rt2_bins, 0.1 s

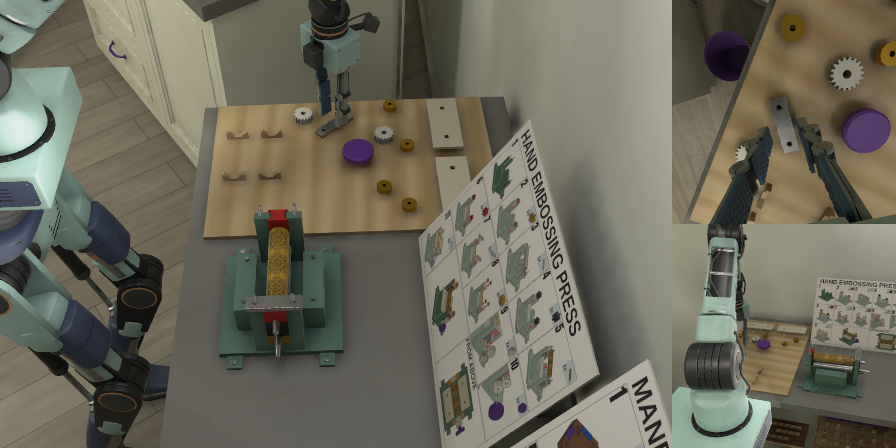R 555 178 53, -1 0 -100, 65 -76 -1, 34. Base. Camera 575 -966 1046, -1 65 -76, 100 -2 -3

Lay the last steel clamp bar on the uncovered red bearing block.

0 128 128 124 128 128 128 191 128 128 128
